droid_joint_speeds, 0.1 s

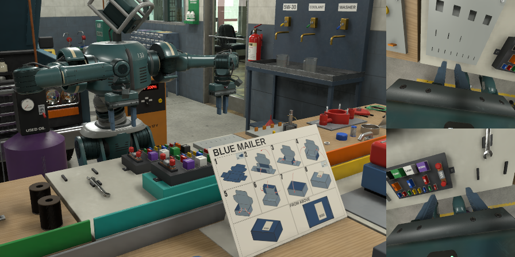R joints 94 43 -86 126 -84 94 -96, 345 -132 1011, 1 0 -100, -1 -100 0, 71. L joints 79 78 -73 127 92 -97 47, 346 321 997, 0 0 -100, -2 -100 0, 20. Torso joints 404. Base. Camera 1672 -718 1431, -79 53 -29, 56 83 0

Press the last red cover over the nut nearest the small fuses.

[0.18, 0.60, 0.25, 0.16, 0.35, 0.27, -0.38, 0.18, 0.00, 0.00, 0.00, -0.01, 0.00, 0.00, -0.01, 0.82, 0.000, 0.000, 0.000, 0.00]
